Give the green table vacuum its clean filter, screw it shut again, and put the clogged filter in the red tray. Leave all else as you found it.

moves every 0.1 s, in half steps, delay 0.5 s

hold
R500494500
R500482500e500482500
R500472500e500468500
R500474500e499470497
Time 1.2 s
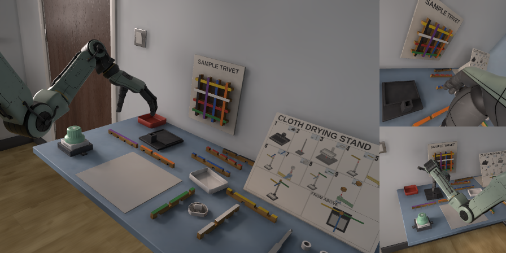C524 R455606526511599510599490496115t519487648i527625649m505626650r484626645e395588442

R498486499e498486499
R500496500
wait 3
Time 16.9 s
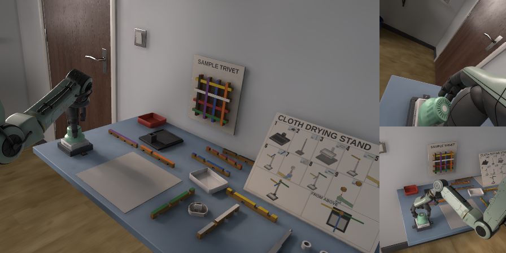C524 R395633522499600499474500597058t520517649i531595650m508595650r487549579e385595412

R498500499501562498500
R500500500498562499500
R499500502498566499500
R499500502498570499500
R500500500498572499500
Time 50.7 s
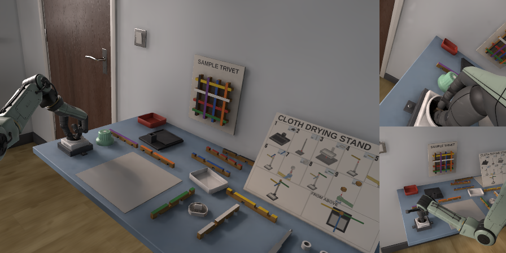C524 R395641522500600500576500565000t520545649i522568650m508553590r487549580e378595413

R500482500
R500462500m500500496r500500496
R501448503t501508498i501492497m500500496r500500497
R506446506t501507498m500500496r500500497
R519454520498498499500m500500496r500501497
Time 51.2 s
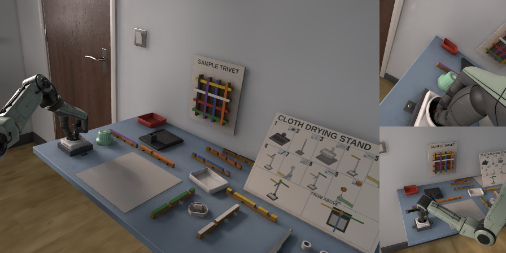C524 R395641522499600500576500565000t519545649i522564651m508552588r487549578e378595413

R534468538498494499500
R552488562500490500500m500500496r500501497
R567502580500488500500
R579506591500486500500m500501497r500501497
R581506595502486501500
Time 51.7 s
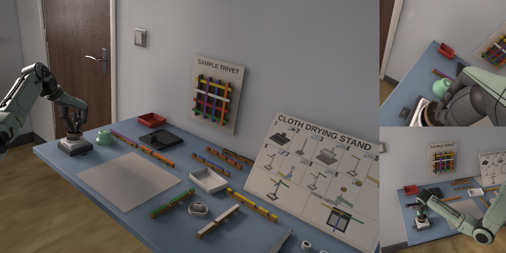C524 R396628524500600500576500565000t519547648i522566650m508552581r487549573e378594417

R577506588503488499500
R566506577503490499500
R551504557503492499500
R534500538503494499500
R515500518
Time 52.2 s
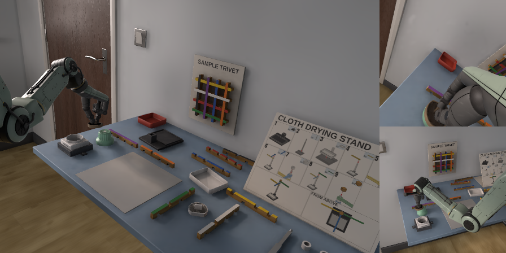C524 R415628545499600498567502574000t519547648i522566650m508553577r487551568e386586437

hold
R498500499503500499500
hold
B501500500
B508500500
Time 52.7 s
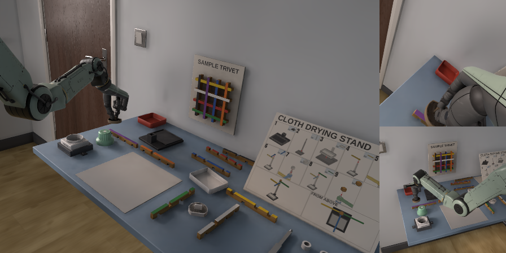C524 R427629559499600498562502578000t519547648i522566650m508553577r487551568e393578450

B520500500
B533500500
B543500500
B549500500
B549500500
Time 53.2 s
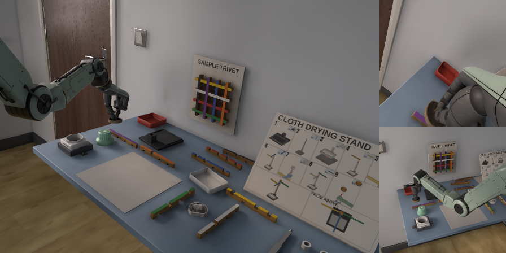C524 R427629560500600500562500578000t519547648i522566650m508553577r487551568e393578450

B544500500
B535500500
B523500500
hold
R498496496
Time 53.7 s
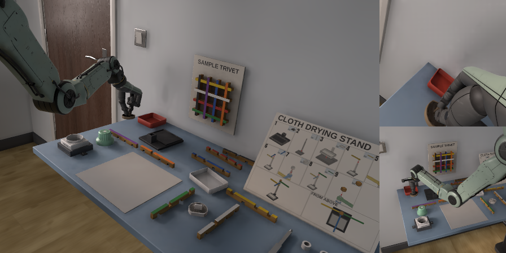C524 R442629578499600499562501578000t519547648i522566650m508553577r487551568e408578468

hold
hold
hold
hold
hold
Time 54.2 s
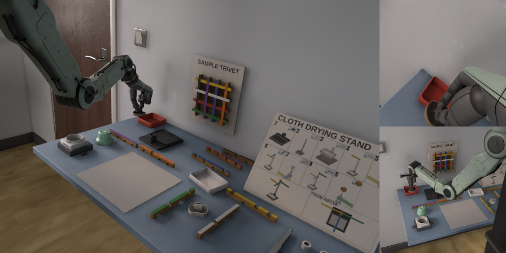C524 R449629586499600499562501578000t519547648i522566650m508553577r487551568e414578476

hold
R510504510
R525512526
R537518540
R543522545
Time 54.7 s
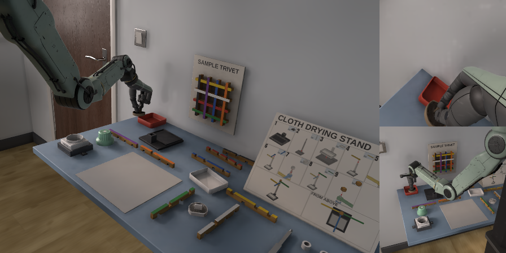C524 R449629586499600500562501578000t519547648i522566650m508553577r487551568e414578476

R542522543503500499500
R536522537
R525532526
R513544514501500498500
R504546505
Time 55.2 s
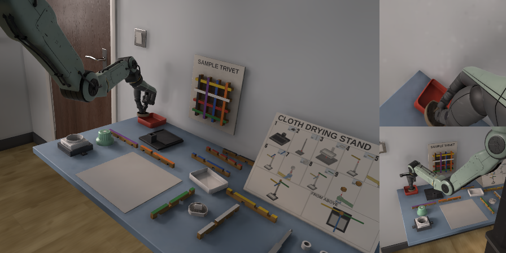C524 R456633594499600499562501578000t519547648i522566650m508553577r487551568e419571485

R500534500
R498518499
R500506500
hold
hold
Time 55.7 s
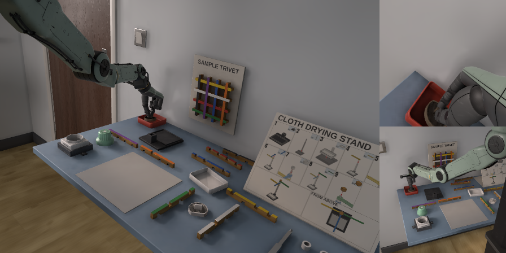C524 R461643600500600499562501578000t519547648i522566650m508553577r487551568e423558495

Rt501506498m500501499r500501499
Rt501503499i501496499
Rt500501500i500501500m500499500r500499500
Rt500499500m500499501r500499501
Ri500501500
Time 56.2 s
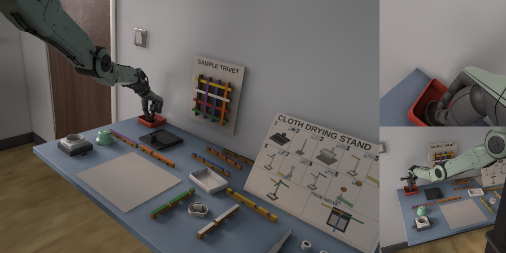C524 R461645600500600500562500578000t519547648i522566650m508553577r487551568e424557496

Rt500499500i500501500
Rt500498500i499502500
Rt500496500i499505500
Ri499505500m500500501r500500501
Rm500500502r500499503
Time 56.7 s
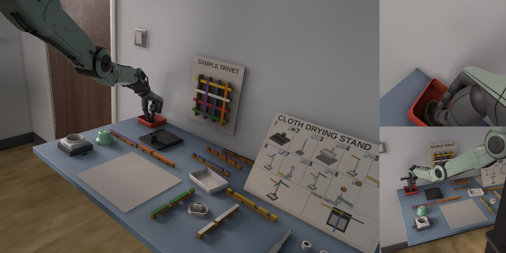C524 R461645600500600500562500578000t519545648i522568650m508553577r487551568e424557496

Ri500501500m500498505r500499506
R500486500t500499500m500497506r500499507
R500466500m500500509r500499507
R501452494500502500500r500499505
R504446489500506500500
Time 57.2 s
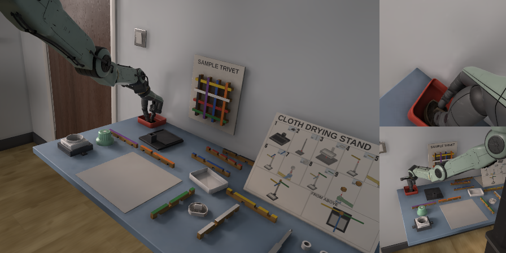C524 R461645600500600500562500578003t519541648i521573650m508553578r487550569e424557496

R514456471502516501500m500500502
R527474453502528501500t500499500m500500501r500500501
R541492429502542501500m500500501
R553498408502554501500
R560502391503562502500
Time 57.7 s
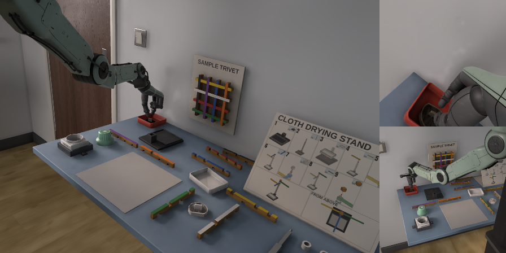C524 R462636599500600500564500577003t519540648i521573650m508552588r487548579e422564491

R563502386503568502500
R563504382502570501500
R565502383502570501500
R565504383501570503500
R565502383501570503500
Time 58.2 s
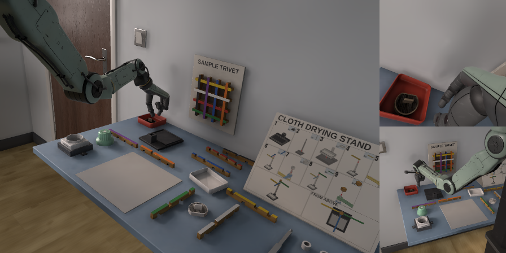C524 R473632578499600504590499544004t519539648i521573650m508552589r487548580e421577477

R562502388502568501500
R558502395500564500500
R558502395499564497500
R560500391499566497500
R562502388499568497500
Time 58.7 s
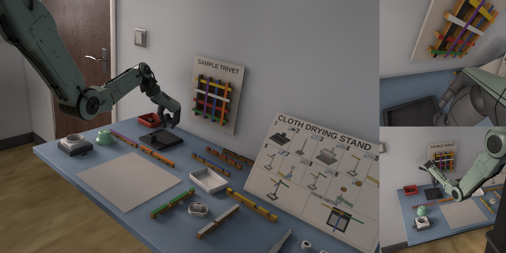C524 R491633546501600509598501480004t519539648i521573650m508552589r487548580e423583465

R564502385500570496500
R565500383500570496500
R564500385500570496500
R564502385500570496500
R563502386500568496500
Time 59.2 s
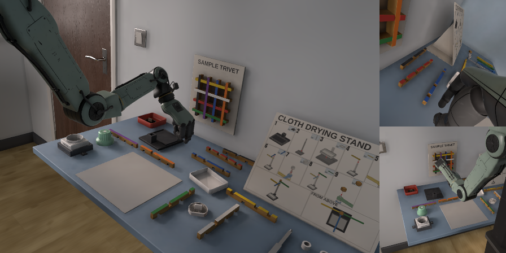C524 R507633516507599509568502427004t519539648i521573650m508552589r487548580e430584460

R556500398499562497500
R548500412501554498500
R538500434501540498500
R523500456498526499500
R513498477498514499500
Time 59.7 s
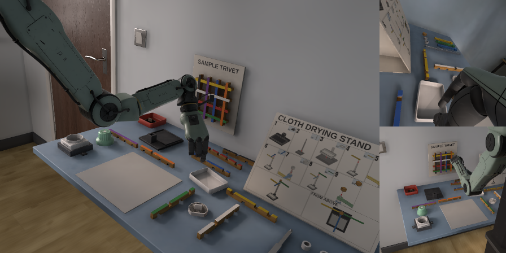C524 R524633484516599504509502400004t519539648i521573650m508552589r487548580e443580456

hold
hold
R500500500
hold
B498500500
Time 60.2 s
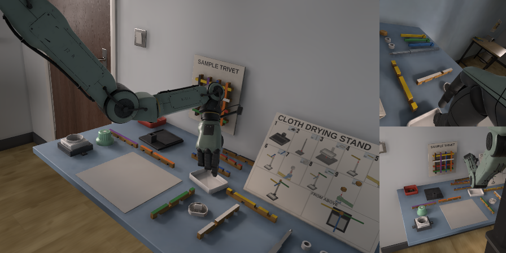C524 R533633468517599499476503403004t519539648i521573650m508552589r487548580e454575453

B490500500
B477500500
B465500500
B456500500
B451500500
B452500500
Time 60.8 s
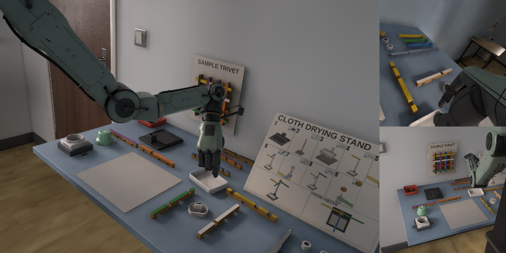C524 R533634468517599499476503403004t519539648i521573650m508552589r487548580e453575452

B457500500
B467500500
B480500500
hold
hold
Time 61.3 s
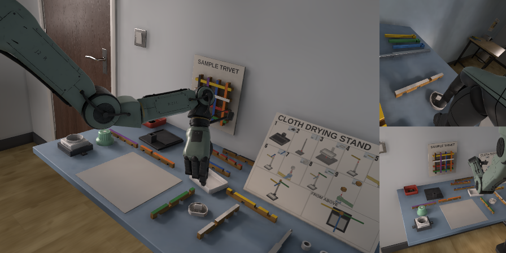C524 R519633450517598499476503403004t519539648i521573650m508552589r487548580e439575434

hold
hold
R498496496
hold
hold
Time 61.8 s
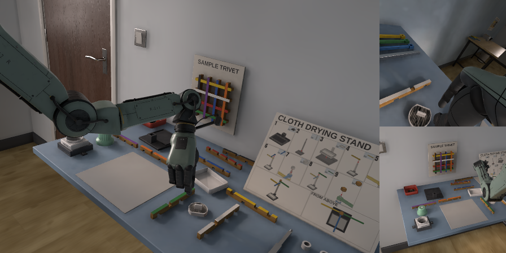C524 R511633440517598499476503403004t519539648i521573650m508552589r487548580e432575426

hold
R513512498
R525522493
R534530492
R536536493
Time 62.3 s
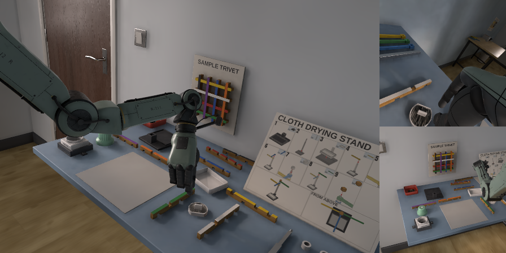C524 R511633441517598499476503403004t519539648i521573650m508552589r487548580e433575426

R523536497
R510532499
R503526499
R500524500
R500516500
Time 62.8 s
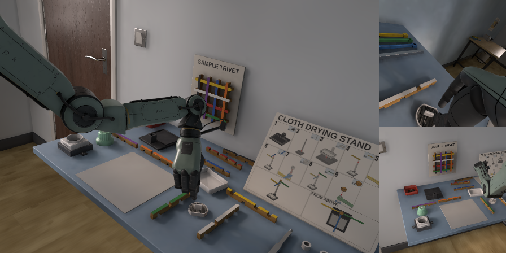C524 R517639440517599499476503403004t519539648i521573650m508552589r487548580e439569428

hold
R500504500500498500500
Ri500501500
hold
Rt500501500i500499500
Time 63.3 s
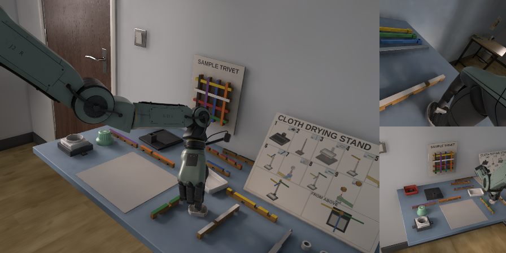C524 R520647439517599498476503403004t519539648i521572650m508552589r487548580e442565429

Rt500504500i500496500
hold
Rt500504500i500496500
Rt500504500i500496500
Ri500496500
Rt500504500i500495500
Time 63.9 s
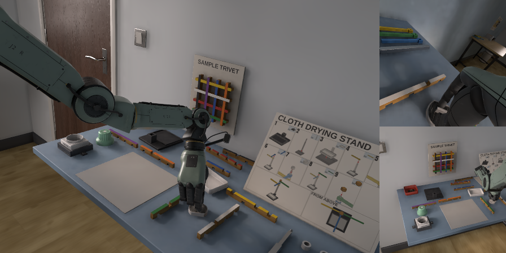C524 R520647439517598498476503403002t519541648i521571650m508552590r487548580e442566429

Rt500502499i500498499
Rt501506498i501495498m500500497r500500497
Rt501508497i501492497m500499496r500500496
R499500502m500500496
R497482501t501509497m500500496r500500497
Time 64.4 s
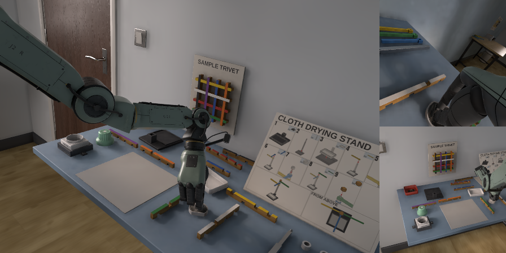C524 R520647439517598498476503403000t519545649i522566651m508552590r487548580e442566429

R497462501m500500496r500500497
R496448502500498500500t501508498i501492497m500500496r500500497
R490444506500494500500m500500496r500501497
R478446515500486500500m500500496r500501497
R461456524500478500500
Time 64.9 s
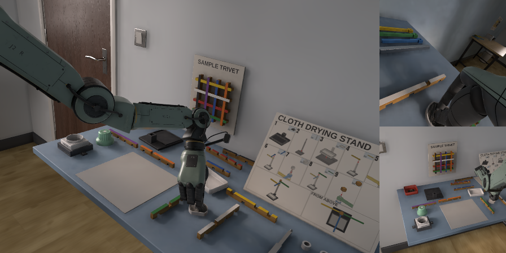C524 R520645439517598499476503403000t519546648i522565650m508552585r487548575e441567429

R442470536497468501500m500501497r500501497
R426486545497458501500
R413494556500450500500
R401500563500444500500m500501499r500502499
R394502568500438500500
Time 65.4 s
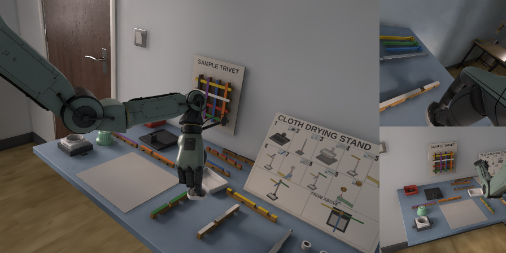C524 R515631443518598501487503401000t519546648i522565650m508552578r487549571e432575426

R390502571500436500500
R388500570499434502500
R388500570499434502500
R389502572502434501500
R389502572502434501500
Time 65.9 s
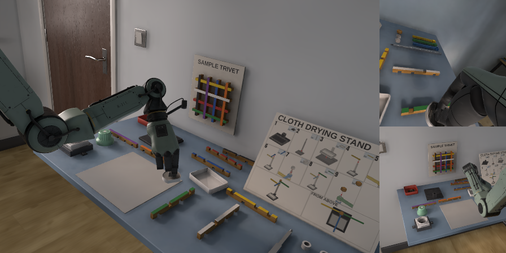C524 R491629459516598509535503406000t519546648i522565650m508554576r487552568e408588421

R389502572501434503500
R391502573501434503500
R391500573501434503500
R389500572502434501500
R389502572503434502500
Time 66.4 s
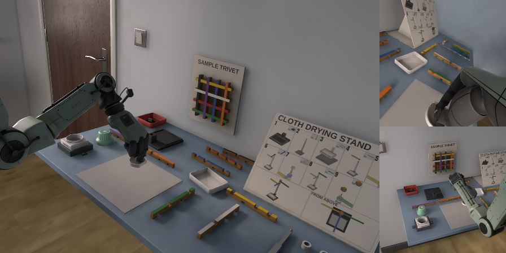C524 R460629479508599515583502444000t519546648i522565650m508554576r487552568e389595410

R390500575502434504500
R391500573501434503500
R391500573501436503500
R399500567502440504500
R413500559502448504500
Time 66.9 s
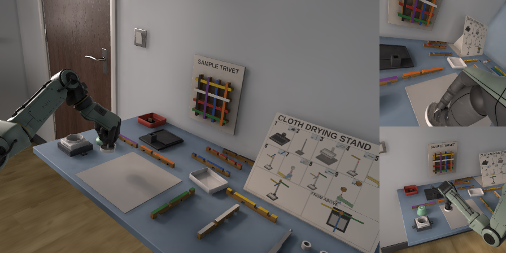C524 R430629499498599516600502502000t519546648i522565650m508554576r487552568e382596404

R433500545502460501500
R454500531502472501500
R474500517501484503500
hold
R497500501502498501500t502507498i501493498
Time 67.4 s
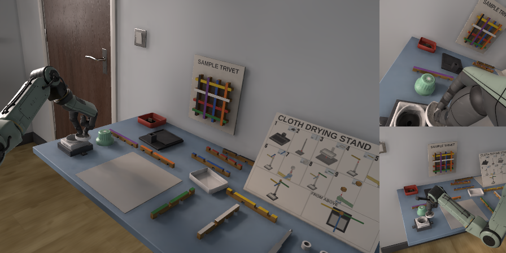C524 R402629517489599512583503555000t519546648i522565650m508554576r487552568e380596407

Rt502504499i501496499m500500501r500499501
Rt501503499i500497499m500499503r500498502
R500506500502502501500m500499504r500498503
R497516498504502500500m500499504r500499503
R495524497504502500500
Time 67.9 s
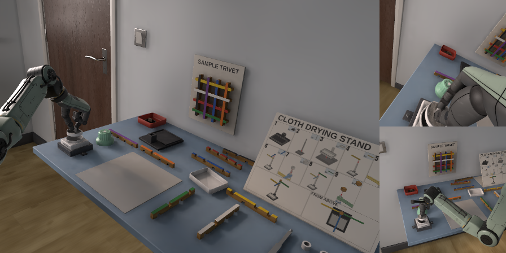C524 R395629522487599510575503566000t519546648i522565650m508554576r487552568e380595409

R497522498
R500520500
R500520500
R500520500
R499522502i501495498r500500501
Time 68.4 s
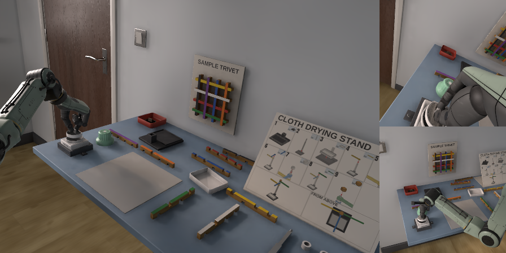C524 R395632521487598513576502566000t519546648i522566650m508553581r487550571e380596407

R499522502
R500518500i501496499
R500512500m500500501
hold
hold
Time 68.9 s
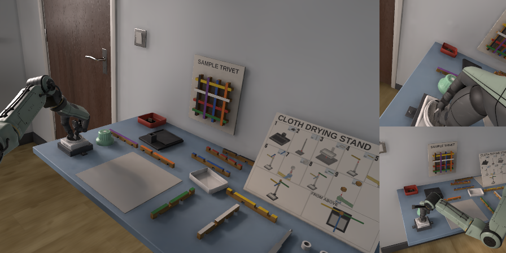C524 R395638521487598513576502565000t519546648i522566650m508553581r487550572e379596406

hold
Rt500502500i500498500
Rt500499500i500501500
hold
hold
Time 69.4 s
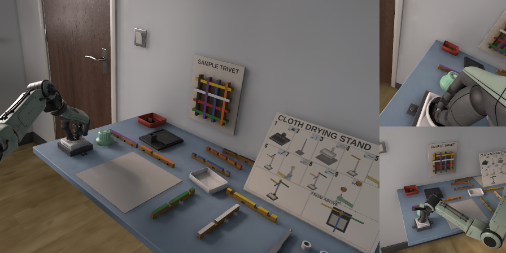C524 R394641522487598513576501565000t520545648i522566650m508553582r487550573e379596405

Rt500499500i500501500
Rt500498500i500502500
Rt500495500i499506500m500500501r500500501
Rt500496500m500500504r500499504
Rm500500503r500499505
Rm500500503r500499505
R500492500m500500503
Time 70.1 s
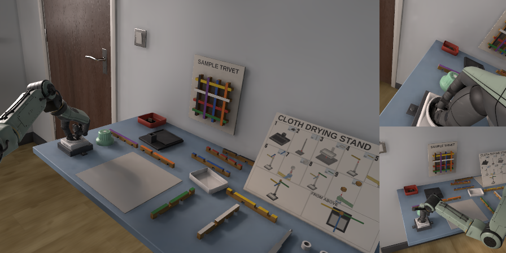C524 R394641522487598513576501565000t519543649i522568650m508553582r487550573e379596405

R500478500
R501466498498502499500m500500502r500500501
R501462498m500500502
R501458494492500493500
R503458488486498485500
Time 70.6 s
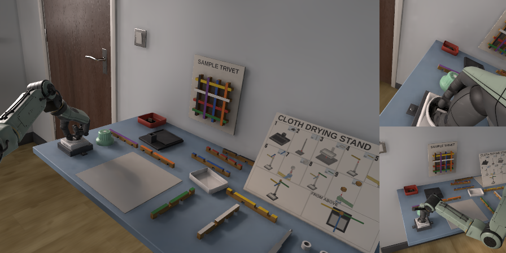C524 R394640521487598513576501565004t519540648i521573650m508553587r487549579e379596405

R503464488484498484500
R503474490485500487500
R502484492489500491500
hold
R500498500498500499500
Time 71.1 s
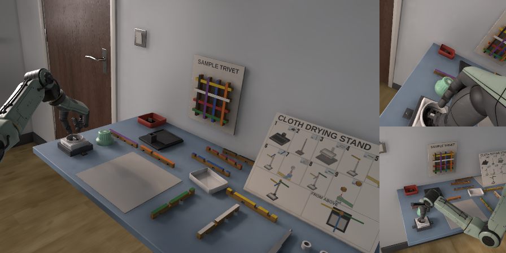C524 R395630520493599508576500565004t519540649i521573650m508553589r487549580e379595409

hold
hold
Rt500498501i500503501m500500502
Rt500486503i500517503m499501516
Rt500468503i504535503m498514540
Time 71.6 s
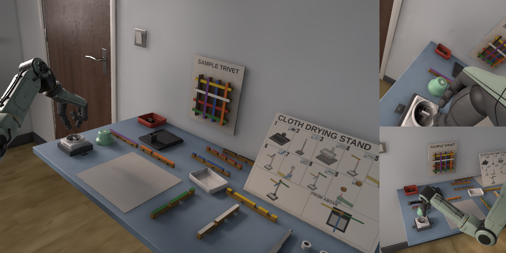C524 R396626518499600500576500565004t519540649i521573650m508553590r487549580e378595412

Rt500458499i506537499m499549553
Rt501464496i507533495m501562539
Rt501478496i506519496m502552517
Rm501528502
Rt500497499m501513500
Ri501499501m500501500
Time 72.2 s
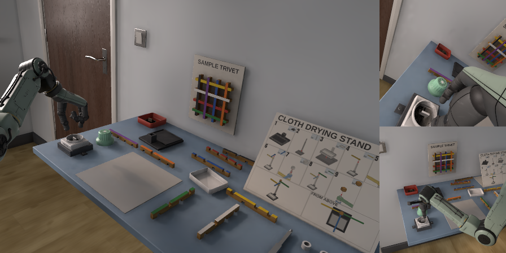C524 R396626518500600500576500565045t519517652i523601654m506559622r487549580e378595413

R506500506500490500500t500503501i500494501m500494500
R514500512500474500500t500507501i500491501m500490500
R521500519500460500500t500510501i500491500m500489500
R527498525500448500500t500510500i500494498m500489500
R530498529502442501500t499510500i500494499m500489500
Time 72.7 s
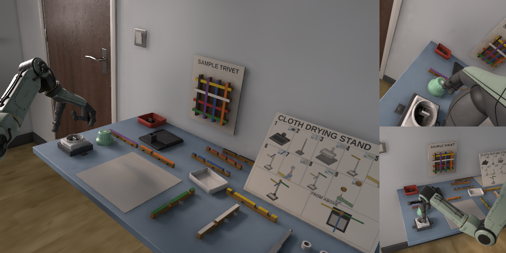C524 R396626518500600500576500565115t520488648i531625649m508625650r487549580e378595413

R529498530502440501500t499510500i500492500m500489500
R530500529502440501500t500511500i500490500m500495500
R531498530503440499500t500510500i500490500m500495500
R531498530503440499500t500502500i500501500
R531498530502440501500i501500500m500499500
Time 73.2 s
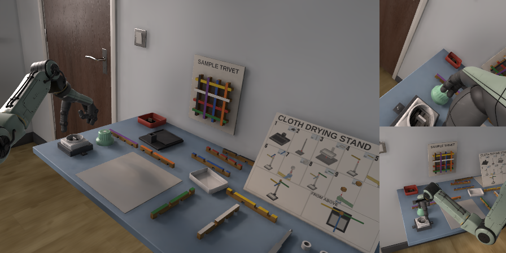C524 R401626523500600499549501587092t520499649i531611650m508609650r487549580e382595413

R532498532499438502500t500501500i500498500m500499500
R534498533500434500500t500501500i500499500
R532498532502436501500t500506500i499499500m500496500r500500498
R531498530500440500500t500501500i500498500m500499500r500499500
R529496526500444500500t500501500i500499500m500499500
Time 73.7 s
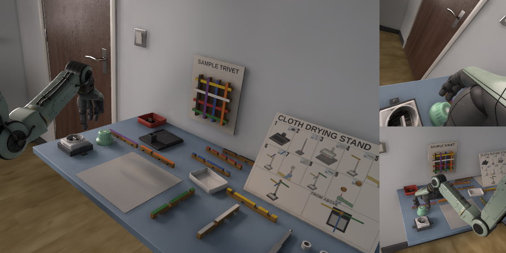C524 R409626531500600500494500600070t519511649i531602650m508599650r487549580e391591424

R524496523500454500500i500498500m500502500r500500501
R516498516500466500500m500501500
R509500508500482500500
hold
hold
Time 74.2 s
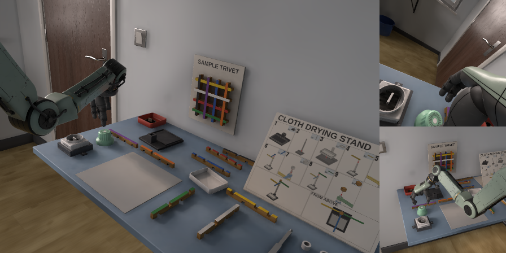C524 R418625539501600500438500579065t519514649i531599650m508597650r487548579e405579444

hold
R498514496m500499500
R496532495t500501500
R495546493
R496550491
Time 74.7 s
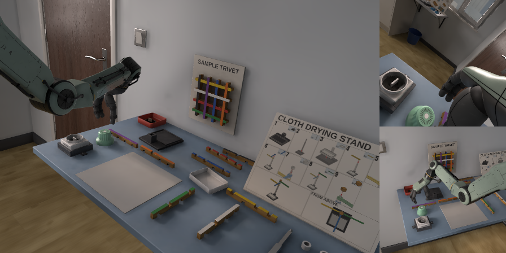C524 R421625542500600500423500564065t519514649i531598650m508598650r487548580e409573450

R497548494m500501500
R499542497
R500536500
R500530500t500501500i500499500m500498500
R500518500t500505500i500495500m500495500
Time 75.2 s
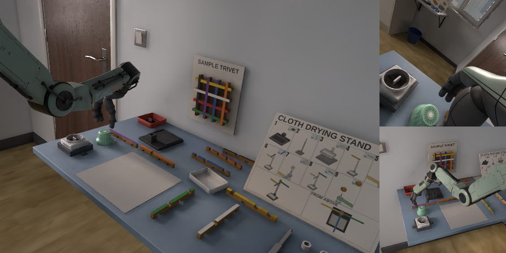C524 R420633541500600500423500564064t519514649i530598650m508597650r487548580e408574449

R500508500m500495500
Rt500504500i500495500m500495500
Rt500504500i500495500m500495500
Rt500504500i500494500m500495500
Rt500504500i500494500m500499500
